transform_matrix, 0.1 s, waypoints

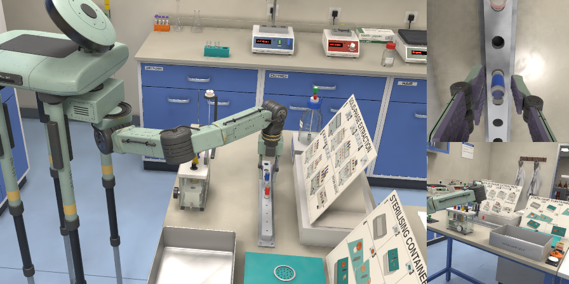R 761 113 69, 0 0 -100, -98 -21 0, 32. Base. Camera 992 -1361 1026, -25 84 -49, 95 30 3
matrix: 0.210 -0.978 0.000 0.761 -0.978 -0.210 -0.003 0.113 0.003 0.001 -1.000 0.069; gripper: 0.032
base: 0.000 0.000 0.000

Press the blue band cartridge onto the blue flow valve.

matrix: 0.213 -0.977 0.001 0.761 -0.977 -0.213 -0.003 0.112 0.003 0.000 -1.000 0.066; gripper: 0.009
